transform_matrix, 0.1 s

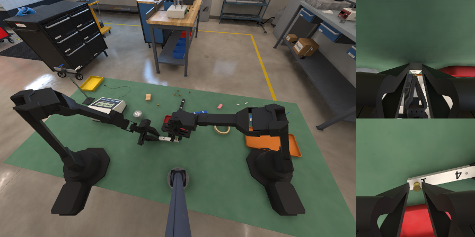R 210 9 884, 2 -2 -100, 30 95 -2, 21. L 223 116 865, -12 -82 -56, 99 -15 1, 19. Head 0 55. Camera -88 0 1508, 57 0 -82, 0 -100 0
right matrix: -0.955 0.296 0.017 0.210 0.296 0.955 -0.021 0.009 -0.022 -0.015 -1.000 0.884; gripper: 0.021
left matrix: 0.098 0.988 -0.120 0.223 0.551 -0.154 -0.820 0.116 -0.829 0.015 -0.559 0.865; gripper: 0.019
head: 0.000 0.960

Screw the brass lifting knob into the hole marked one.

right matrix: -0.990 -0.142 0.018 0.210 -0.142 0.990 -0.020 0.009 -0.015 -0.022 -1.000 0.884
left matrix: 0.100 0.987 -0.122 0.223 0.550 -0.157 -0.820 0.116 -0.829 0.015 -0.559 0.865; gripper: 0.015
